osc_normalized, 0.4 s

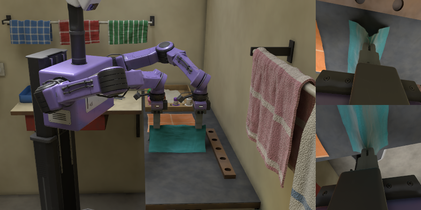R 386 60 106, 0 0 -100, 36 -93 0, 2. L 559 127 105, 0 0 -100, 36 -93 0, 2. Base. Camera 877 -1320 735, -31 89 -34, 94 34 1

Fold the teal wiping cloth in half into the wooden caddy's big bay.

[0.001, 0.000, 0.208, 0.000, 0.000, 0.000, 0.99, -0.002, -0.004, 0.202, 0.000, 0.000, 0.000, 1.00, 0.000, 0.000, 0.000]
